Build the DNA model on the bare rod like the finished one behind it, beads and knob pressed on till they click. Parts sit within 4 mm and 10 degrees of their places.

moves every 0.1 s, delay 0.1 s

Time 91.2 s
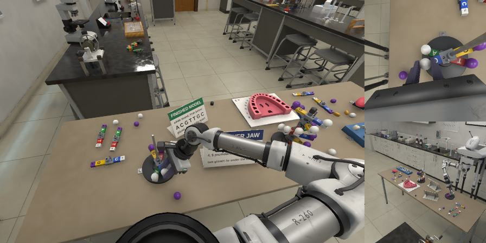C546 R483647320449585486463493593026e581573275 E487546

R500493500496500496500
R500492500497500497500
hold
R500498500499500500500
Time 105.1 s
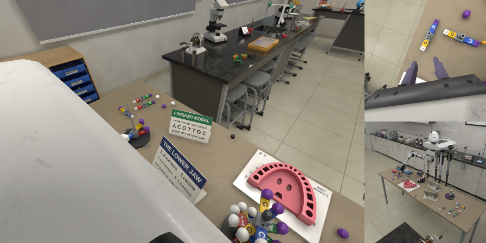C543 R654633283549587490479500402040e595557208 E544543

R525511497500519500500
R525511497500519500500
R524513497500519500500
R523515497500518500500
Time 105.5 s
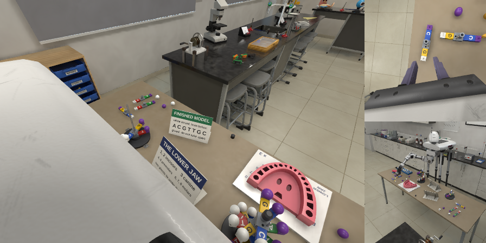C543 R664638282544587477454500411040e599562218 E544543

R518517497500518500500
R513518497500517499500
R507518497499515499500
R504516497499512500500
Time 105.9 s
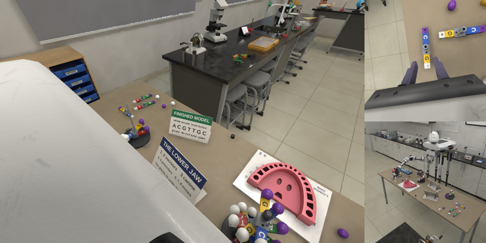C543 R671645281537587467433501426040e602569228 E544543

R501512498500508500500
R501508499500505500500
hold
hold
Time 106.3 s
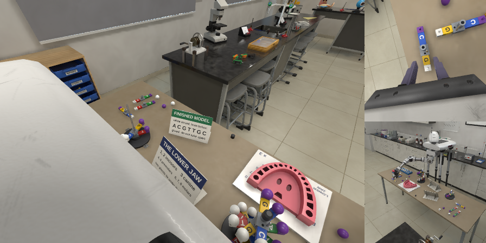C543 R672649280533587463425500434040e602574232 E544543

hold
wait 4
R499500500
hold
hold
